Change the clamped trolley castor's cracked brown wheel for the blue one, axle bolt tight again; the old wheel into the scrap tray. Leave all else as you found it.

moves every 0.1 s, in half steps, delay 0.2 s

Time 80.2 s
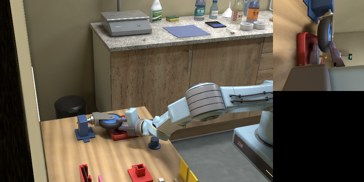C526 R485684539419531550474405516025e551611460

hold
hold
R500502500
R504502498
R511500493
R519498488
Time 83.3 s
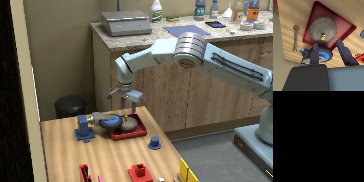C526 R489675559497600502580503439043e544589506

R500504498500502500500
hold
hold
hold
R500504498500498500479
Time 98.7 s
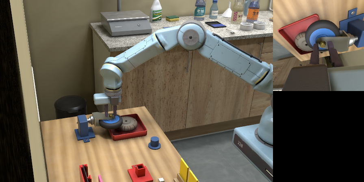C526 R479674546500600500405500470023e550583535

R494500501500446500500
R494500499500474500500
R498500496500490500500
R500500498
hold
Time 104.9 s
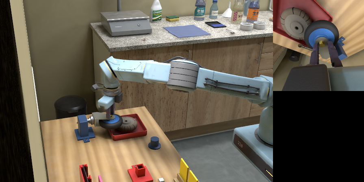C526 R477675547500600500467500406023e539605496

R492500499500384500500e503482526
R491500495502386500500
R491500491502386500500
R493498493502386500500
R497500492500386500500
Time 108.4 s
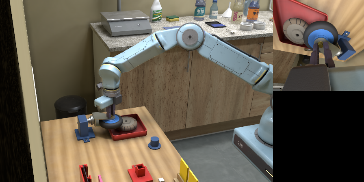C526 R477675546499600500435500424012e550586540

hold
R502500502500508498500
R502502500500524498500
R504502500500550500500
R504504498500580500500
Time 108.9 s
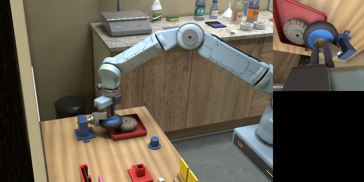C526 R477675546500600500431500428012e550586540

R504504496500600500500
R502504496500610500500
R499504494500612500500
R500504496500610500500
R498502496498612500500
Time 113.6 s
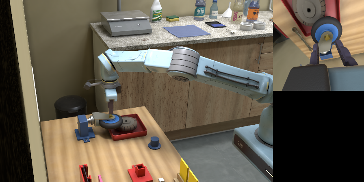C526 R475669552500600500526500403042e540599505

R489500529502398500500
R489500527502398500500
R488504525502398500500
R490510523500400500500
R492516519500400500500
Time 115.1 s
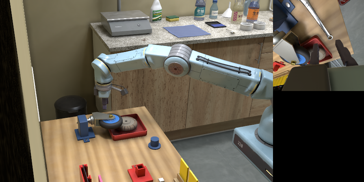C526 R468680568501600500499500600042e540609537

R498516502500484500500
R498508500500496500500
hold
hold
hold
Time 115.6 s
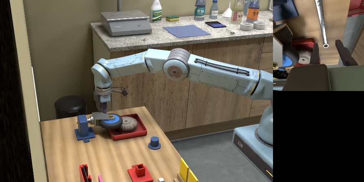C526 R467686570500600500466500594042e540613539

R498510504500500500479
R499522508
R497536510
R495540511
R497540508
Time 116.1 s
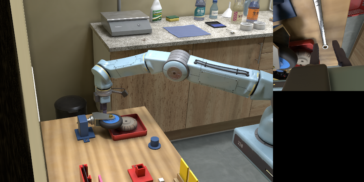C526 R467688571500600500466500594028e540616540

R498530504
R500518500
R500510498
hold
R500502500
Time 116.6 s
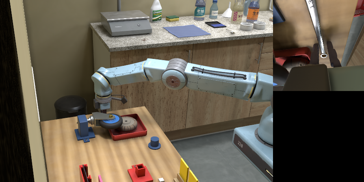C526 R467697572500600500466500594021e540625542

R500502500500498500500
hold
hold
R500502500500500500479
hold
hold
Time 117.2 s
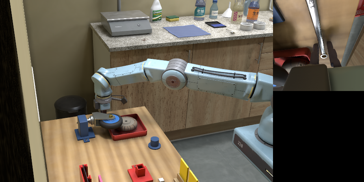C526 R467697572500600500465500594021e540625542

hold
hold
hold
hold
hold
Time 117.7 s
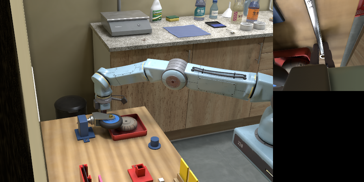C526 R467697572500600500466500594012e540625542

R500496500
R500484500
R506460499
R514438499502498500500
R524416496500494500500
R536406495500492500500e520386478
R552418493500494500500
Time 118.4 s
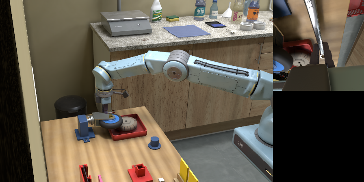C526 R469687572500600500464500593012e540616541

R563438488500494500500
R575464485500492500500
R586484480500492500500
R594498477500494498500
R600502476500494498500
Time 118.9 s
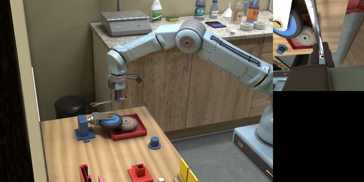C526 R485670569499600500458499591012e549585535

R584510478500494500500
R560518480500494500500
R526522481
R498520482
R486514483
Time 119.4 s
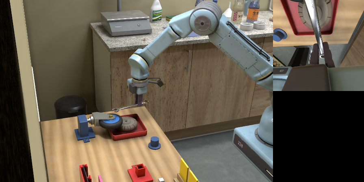C526 R506673562499600500452500588012e560567532

R484506483
R486500483500502500500
R488500483500506500500
R492500485500508500500
R495498486500506500500
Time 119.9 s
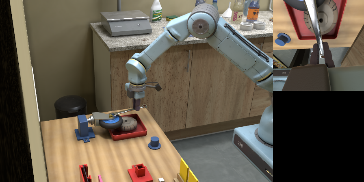C526 R503675558500600500454500589012e558569529

R497500492500504500500
hold
hold
hold
R502498496500506500500
R505498489500512500500
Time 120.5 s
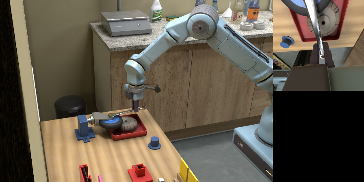C526 R502675555500600500457500590012e557570527

R508500479500522500500
R509500471498530500500
R507498467498532500500
R507500465500532500500
R503500466500530500500
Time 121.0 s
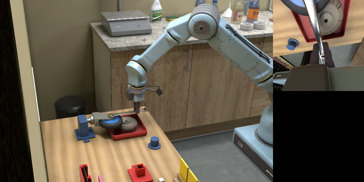C526 R503675552500600500472500596012e557568523

R501500468498528500500
R499500472498524500500
R499500474498520500500
R498500478498516500500
R498500484498510500500
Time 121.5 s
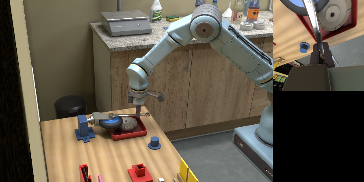C526 R504675544500600501499499600012e557567515

R499500488498506500500
hold
hold
R499500492498498500500
R500500496498494500500
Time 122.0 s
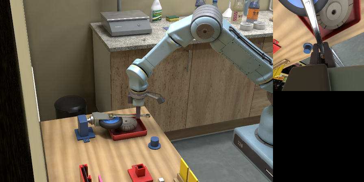C526 R504675543500600501507499600012e557567513

R500500502498490500500
R503500508498486500500
R511500511498486500500
R517498514498490500500e507494507
R512490519500492500500e507492507
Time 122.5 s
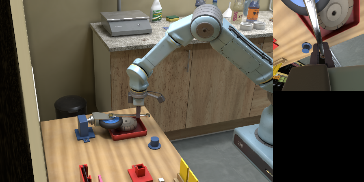C526 R505675544500600501500499600012e557567515

R497480526502492500500
R464474542500490500500
R427474555500486500500
R399482562502484504500
R389494561502484504500
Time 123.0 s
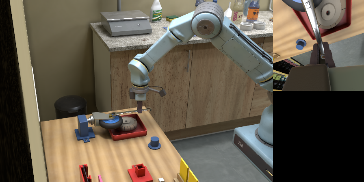C526 R505671550502600499489501599014e558567520

R396512550501486506500
R414538545500488504500
R443534534500492502500
R475518514
R494504503
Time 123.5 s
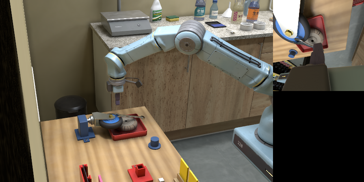C526 R480672564500600500474500597000e547587531

R500500502
hold
hold
hold
hold
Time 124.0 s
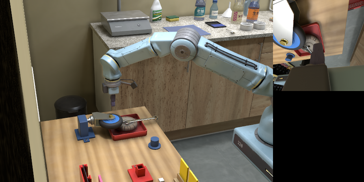C526 R477674567500600500473500596000e545592533

hold
hold
hold
R516500500500498500540
R536500501500494500540
R562496500500492500540
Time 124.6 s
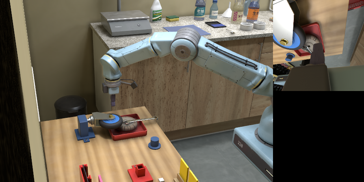C526 R477675567500600500473500596000e545592533

R586496498500488500540
R602496498500486500529
R606496498500484500500
R604496498500484500500
R596498499500486498500
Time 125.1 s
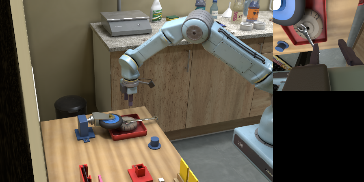C526 R499674566500600500463500593050e554575533

R570498499500490498500
R542500500
R522500500500498500500
hold
hold
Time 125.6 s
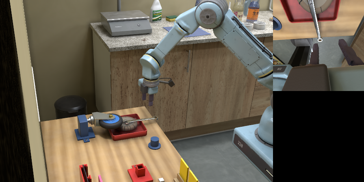C526 R518673566500600500454500589050e565562535

hold
R500508496498500502474
R497518494497502506500
R493534491493504515500
R491546489490504521500
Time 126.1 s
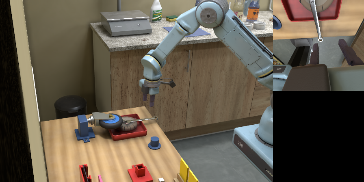C526 R518674565498600499454500589048e566562535

R491550489490504519500
R491544491491504515500
R493538493495502509500
R494532497498500504500
R494522499
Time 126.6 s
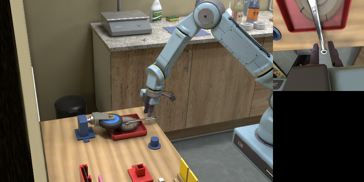C526 R516686562483598491457501590024e566567546

R496514500
R498510502
R498506502
hold
hold
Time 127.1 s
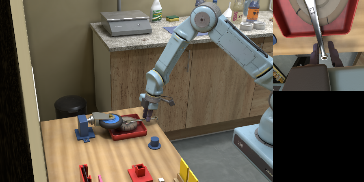C526 R515691562482598491457500590024e564571549

R500500500
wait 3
R500502500
R500504500
hold
hold
R500500498
hold
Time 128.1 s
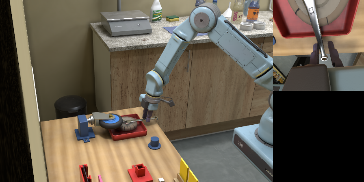C526 R515692562482598491457500590024e564572550

R500500500
R500500500500500500476
hold
R500500500
hold
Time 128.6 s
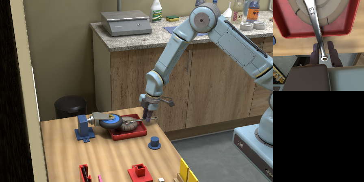C526 R515692562482598491457500590019e564572549

hold
hold
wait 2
R502496502
R504488502
R506474501
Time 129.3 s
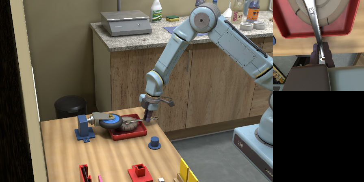C526 R515692562482598491457500590012e564572549

R506460501
R502442502500502500500
R492434501500504498500
R472442503e500480462
R452462507502502496500e483502468
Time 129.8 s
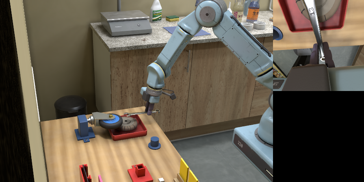C526 R516681563482598492458500591012e568565547

R435480512502502496500e470524481
R423492516502504498500
R417496516
R415498514502502498500
R417498516502504498500
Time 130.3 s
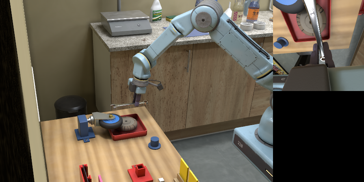C526 R500673566485599493461500592012e563567540

R417498516500504498500
R421502516500502498500
R425510513502502498500
R435528510
R447548509502504500500
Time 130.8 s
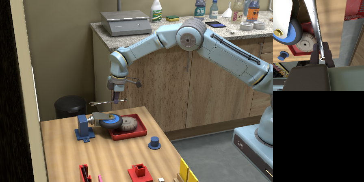C526 R477674570488599494463501593012e551585540

R455562508502504498500
R458564506
R468560505500502500500
R480552506
R490538503
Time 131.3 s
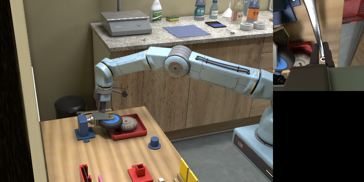C526 R464688572490599496465500594012e541611542

R496526500
R498516500
R500510500
hold
hold
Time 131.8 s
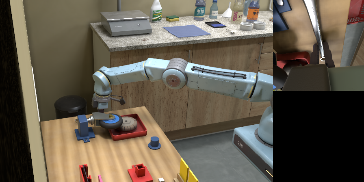C526 R462697573490599496466500594012e540625544

R500500500502500500518
hold
R500500500500500500500
hold
hold
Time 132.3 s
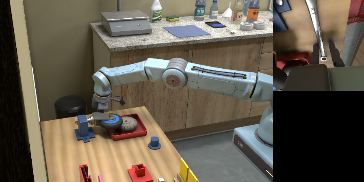C526 R462697573490599497466500594030e540625543

R500494498
R500484498
R502464498
R502446498
R504422496
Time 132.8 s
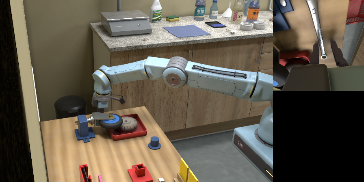C526 R462694572490599496466500594030e540623543

R512412495
R527418491
R541430486
R554438479
R568442475
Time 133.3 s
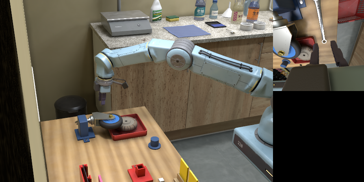C526 R466674571490599497466500594030e543604541

R572448477
R556462480e536428474
R537478486
R515490492
hold
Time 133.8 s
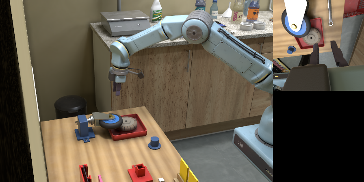C526 R483660565490599497466500594030e554576534

hold
hold
R491516507500500498512
R477536512502500496500
R458564518503500492500
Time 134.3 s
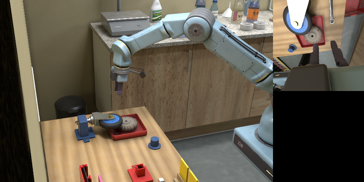C526 R483660564490599497466500594030e555574533

R444580524503500490500
R448582523503498492500
R458572520503498494500
R469556513502500496500
R481540508502500498500
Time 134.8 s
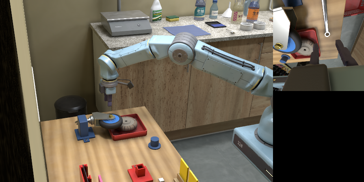C526 R472678570498600499465500594042e544597537

R492520505
R498508500500500500500
hold
R500500500
hold
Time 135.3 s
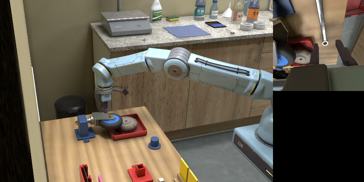C526 R468686572500600500465500594042e541613540

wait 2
R498510504500500500479
R497520508500502500500
R497534510
R497542508
R496540504
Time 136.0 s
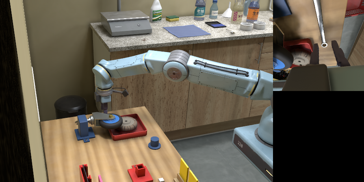C526 R468689573500600500466500594026e540616541

R498530502
R500516500
R498510500
R498504500
hold
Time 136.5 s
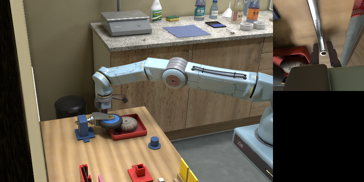C526 R467697574500600500466500594021e540624542

hold
R500502500500500500479
hold
hold
hold
hold
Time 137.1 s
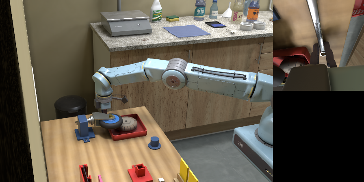C526 R467697574500600500466500594013e540625543

hold
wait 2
R500494502
R502480502
R512454501500496500500
R522434500500492500500
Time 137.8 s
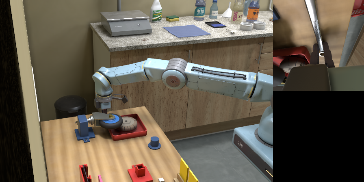C526 R467696574500600500466500594012e540625543

R536414502500486500500
R549406503500482500500
R562418500500480500500
R574440497500480500500
R586468492500480500500
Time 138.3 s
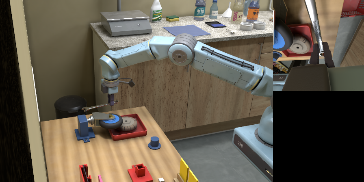C526 R477676574500600500455500589012e544599541

R591490489500480498500
R589508485500482498500
R577516484500484500500
R548520481500488500500
R516522480
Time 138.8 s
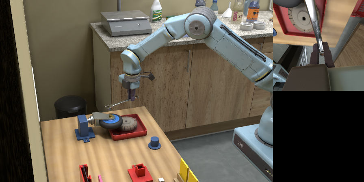C526 R500671571500600500439500579012e557574539

R494518478
R488508479
R490500479500502500500
R492498479500506500500
R496498482500508500500
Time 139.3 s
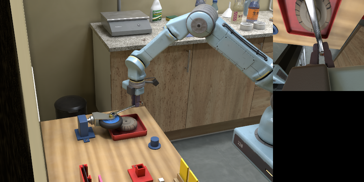C526 R502675566500600500436500577012e559571537

R499500488500506500500
R499500494500504500500
hold
hold
R504500496500506500500
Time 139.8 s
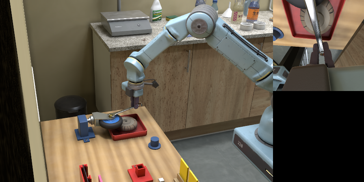C526 R501675562500600500440500580012e558571534

R507500489500512500500
R510500481500518502500
R514500475498526500500
R515498470498530500500
R515498466500532500500
